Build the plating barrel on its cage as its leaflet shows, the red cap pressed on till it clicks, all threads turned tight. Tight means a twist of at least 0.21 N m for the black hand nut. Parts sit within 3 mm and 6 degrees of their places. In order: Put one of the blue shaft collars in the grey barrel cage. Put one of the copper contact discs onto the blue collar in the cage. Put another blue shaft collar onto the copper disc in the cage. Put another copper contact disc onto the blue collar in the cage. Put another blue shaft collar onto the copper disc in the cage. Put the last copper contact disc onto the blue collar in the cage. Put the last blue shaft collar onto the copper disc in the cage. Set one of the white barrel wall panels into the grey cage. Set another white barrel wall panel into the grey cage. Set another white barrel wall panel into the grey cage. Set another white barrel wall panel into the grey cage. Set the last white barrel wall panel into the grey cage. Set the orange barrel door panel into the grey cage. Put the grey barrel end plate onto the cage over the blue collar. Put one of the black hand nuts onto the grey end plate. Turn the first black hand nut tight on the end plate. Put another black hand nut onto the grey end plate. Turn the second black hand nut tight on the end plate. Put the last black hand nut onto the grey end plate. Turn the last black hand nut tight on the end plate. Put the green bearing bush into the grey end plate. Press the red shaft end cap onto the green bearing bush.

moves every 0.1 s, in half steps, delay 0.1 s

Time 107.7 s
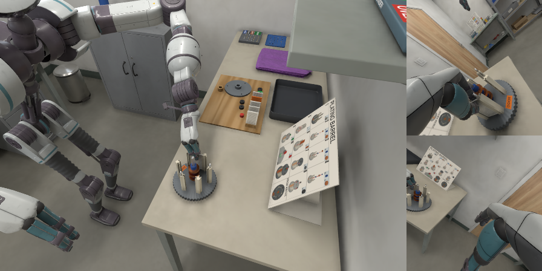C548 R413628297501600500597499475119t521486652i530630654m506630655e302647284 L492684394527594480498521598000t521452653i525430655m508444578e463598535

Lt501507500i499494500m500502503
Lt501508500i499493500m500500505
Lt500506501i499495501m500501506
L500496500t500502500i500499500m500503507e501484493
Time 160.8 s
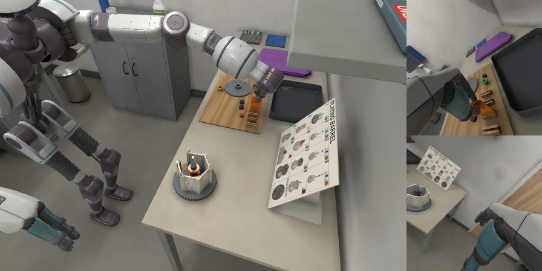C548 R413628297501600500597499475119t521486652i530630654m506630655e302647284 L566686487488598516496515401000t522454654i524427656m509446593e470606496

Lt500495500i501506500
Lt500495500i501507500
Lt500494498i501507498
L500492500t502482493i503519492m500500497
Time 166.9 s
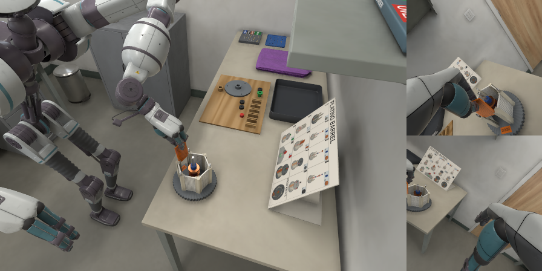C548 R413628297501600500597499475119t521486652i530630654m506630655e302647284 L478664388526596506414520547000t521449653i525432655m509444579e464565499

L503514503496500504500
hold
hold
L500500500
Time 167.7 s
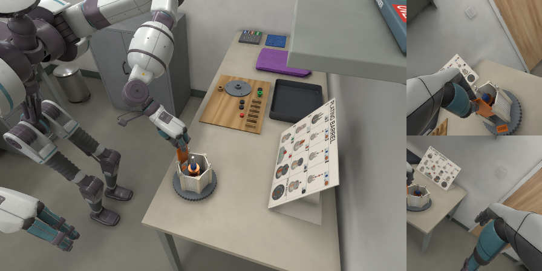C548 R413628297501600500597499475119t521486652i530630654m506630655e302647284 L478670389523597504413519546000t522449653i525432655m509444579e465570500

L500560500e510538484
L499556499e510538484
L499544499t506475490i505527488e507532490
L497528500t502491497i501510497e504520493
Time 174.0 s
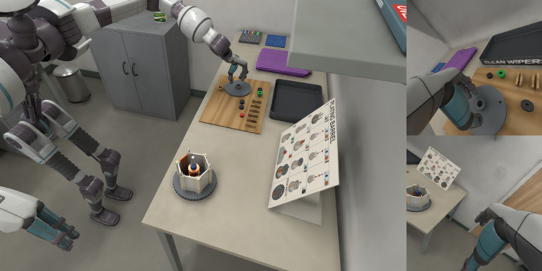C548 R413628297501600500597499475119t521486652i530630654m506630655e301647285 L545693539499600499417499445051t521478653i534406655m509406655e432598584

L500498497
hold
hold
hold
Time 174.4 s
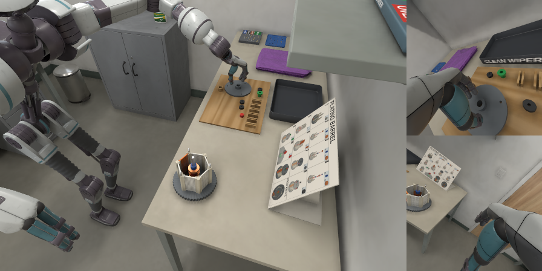C548 R413628297501600500597499475119t521486652i530630654m506630655e302647285 L545694538500600500416500445051t521478653i534406655m509406655e432598584

L510516501
L520532503
L518538501
L510532501t500497500i500503500m500502500
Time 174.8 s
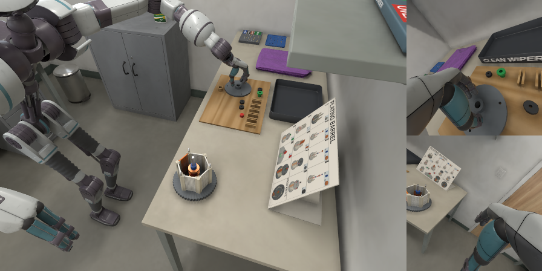C548 R413628297501600500597499475119t521486652i530630654m506630655e301647285 L548699539500600500416500445051t521478653i534406655m509406655e434600581

L501522501t500494500i500506500m500505500
Lt500491500i500509500m500509500
L499502499t500489500i500510500m500510500
L500502500t500490500i500511500m500511500
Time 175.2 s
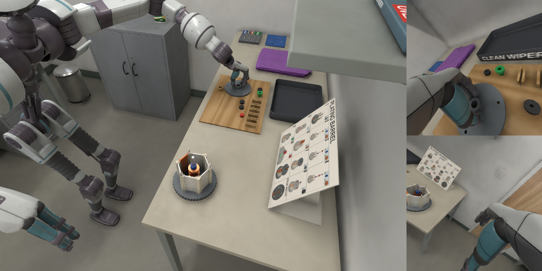C548 R413628297501600500597499475119t521486652i530630654m506630655e302647285 L548702539500600500417500445034t521469653i534415655m509414655e435601581

Lt500491500i500506500m500505500
Lt500501500i500502500m500501500
Lt501488496i499506497m500506497
L500500500t503475492i498513496m499513495
L500492500t504465487i497517494m499517493
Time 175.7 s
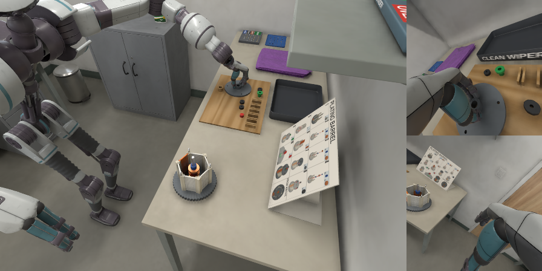C548 R413628297501600500597499475119t521486652i530630654m506630655e301647285 L548702539500600500417500445028t521467653i534419655m509417655e435602580

L500484500
L500486500t503466488i497517495m499517493
hold
L500494500
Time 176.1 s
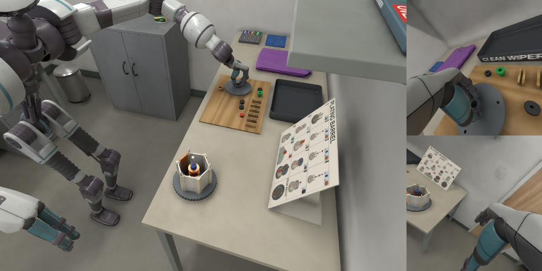C548 R413628297501600500597499475119t521486652i530630654m506630655e302647285 L548700539500600500416500445026t521465653i533420655m509418654e434601581

hold
hold
hold
L499474499e497486503
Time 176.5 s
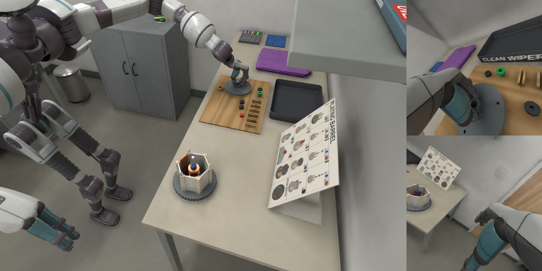C548 R413628297501600500597499475119t521486652i530630654m506630655e302647285 L548700539500600500416500445026t521466653i533420655m508418654e434601581

L497450492e494476506
L489428466500504500500e494474506
L476426436501510501500e496478504
L468438408500516500500e501478496
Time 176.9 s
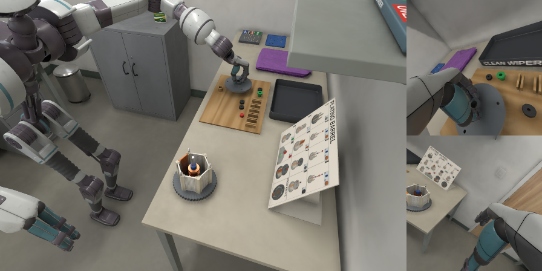C548 R413628297501600500597499475119t521486652i530630654m506630655e302647284 L546689534500600500415500447026t521466653i533420655m508418654e433596582

L458462390500520500500e510480487
L458468381500520500500e520478477
L454482382500520503500e523492477
L458470381499520501500e524488473
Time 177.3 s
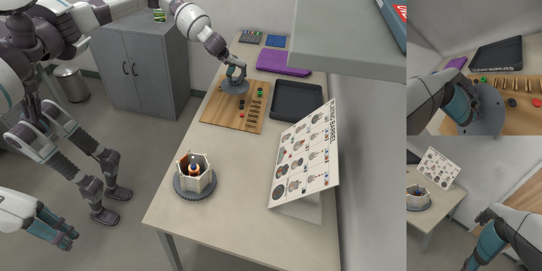C548 R413628297501600500597499475119t521486652i530630654m506630655e302647284 L538681511500600501409501459026t521466653i533420655m508418654e436592579

L457468382499520501500e528486466
L458466381499520501500e533480459
L455476384499520501500e533484459
L457474382500520500500e534478452
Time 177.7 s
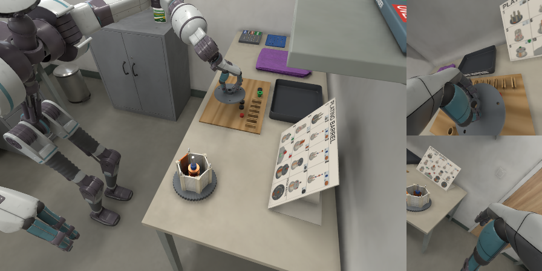C548 R413628297501600500597499475119t521486652i530630654m506630655e302647284 L528675485500600500404500473026t521466653i533420655m508418654e443589571

L457472382500520500500e536476448
L458470381499522501500e536476445
L455476384499520501500e536486442
L458470384499520501500e536482437
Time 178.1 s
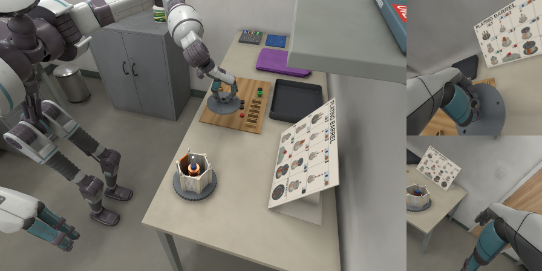C548 R413628297501600500597499475119t521486652i530630654m506630655e302647284 L519670460500600500401500488026t521466653i533420655m508418654e450585559

L457472382499520501500e536480431
L457472382500520500500e534480427
L455472384500520500500e531482427
L458472384499520501500e529480424
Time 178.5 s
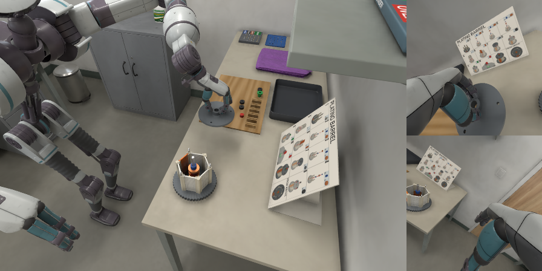C548 R413628297501600500597499475119t521486652i530630654m506630655e302647284 L510664435500600500400500503026t521466653i533420655m508418654e458580543

L458472384499520501500e527482417
L458470384499520499500e524484414
L455472384499520499500e520482415
L455472384499520501500e517484412
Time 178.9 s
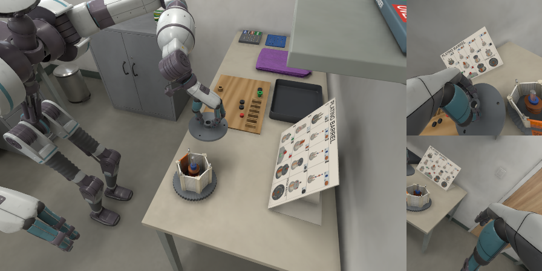C548 R413628297501600500597499475119t521486652i530630654m506630655e302647284 L501658409500600500402500518026t521466653i533420655m508418654e464577524

L457474385499520501500e515488410
L459486391499520499500e512494412
L465504405499516499500e509500421
L476526439499510501500
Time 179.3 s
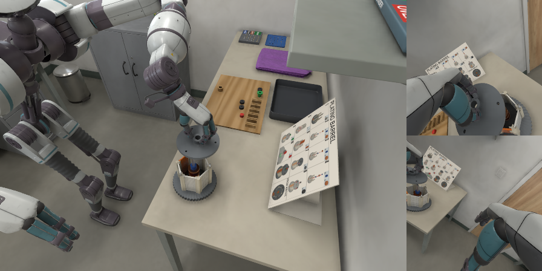C548 R413628297501600500597499475119t521486652i530630654m506630655e302647284 L492655385500600500405500532026t520466653i533420655m508418654e466575505

L490532473497506500500
L499524496
hold
L500498503
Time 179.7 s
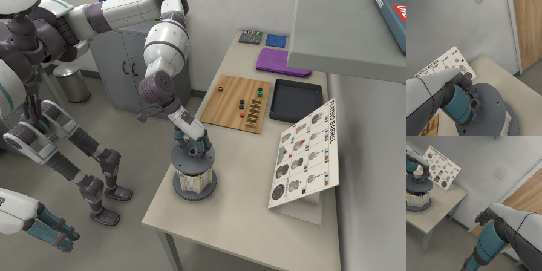C548 R413628297501600500597499475119t521486652i530630654m506630655e302647284 L490660379500600500407500536026t520466653i533420655m508418654e467578502

hold
hold
hold
hold
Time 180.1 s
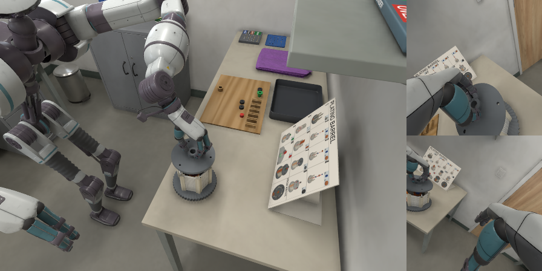C548 R413628297501600500597499475119t521486652i530630654m506630655e302647284 L489660379500600499407500536026t520466653i533420655m508418654e467578502

hold
hold
hold
L499498501
hold
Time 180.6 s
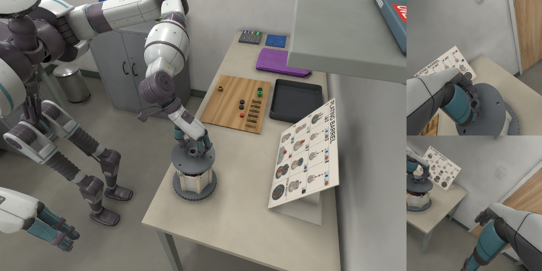C548 R413628297501600500597499475119t521486652i530630654m506630655e302647284 L489660379500600499407500536026t520466653i533420655m508418654e467579502

hold
hold
L497500500500498500500
L496506499
L496514499
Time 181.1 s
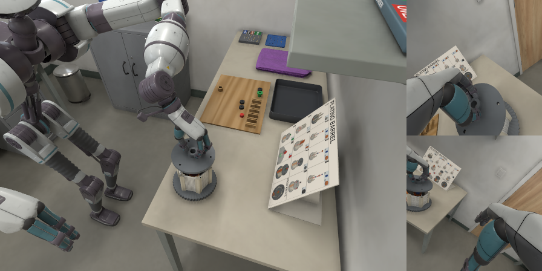C548 R413628297501600500597499475119t521486652i530630654m506630655e302647284 L489661379500600499406500535026t520466653i533420655m508418654e467579502

L499520501
L499522501
L499522501e501508496
L500516500e500502494
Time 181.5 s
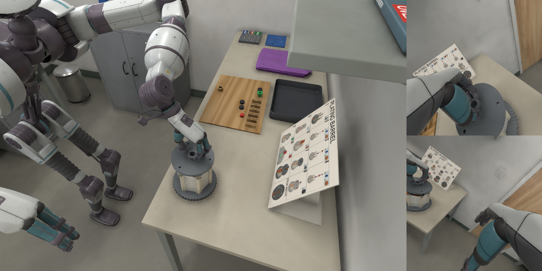C548 R413628297501600500597499475119t521486652i530630654m506630655e302647284 L489665379500600499406500535026t520466653i533420655m508418654e468582501

L500510500
L500508500
L499510501
L500506500
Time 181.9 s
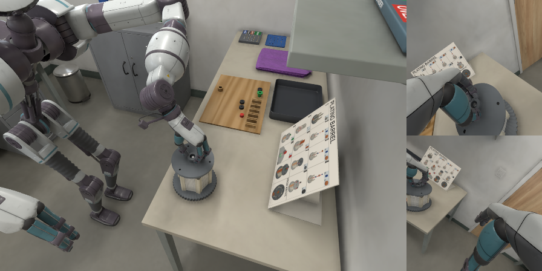C548 R413628297501600500597499475119t521486652i530630654m506630655e302647285 L489668379500600499406500535026t520466653i533420655m508418654e468583501

L500506500
hold
hold
hold
